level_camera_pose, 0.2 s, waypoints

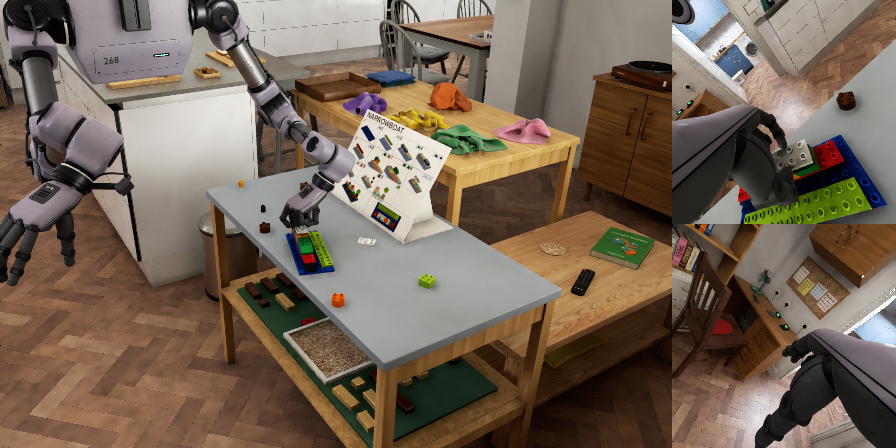R -473 529 855, -21 96 -20, -42 -27 -87, 96, tips 15 -12 123, 26 105 124, 5 106 125, -16 106 122, -40 102 103. L -90 806 1518, 0 100 0, 92 0 39, 15, tips 15 -25 108, 23 -66 109, 5 -45 64, -12 -42 58, -28 -40 52. Base. Camera 869, 0 46 89, 100 -1 0
R382632464479596480458473413096t500500500i500500500m500500500r500500500l500500500 L478702629500600500592500539015t500500500i500500500m500500500r500500500l500500500 B500500500

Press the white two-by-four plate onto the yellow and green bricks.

R382632464479596481459473413096 L478702629500600499592500539000t500496499i500504498r500501501
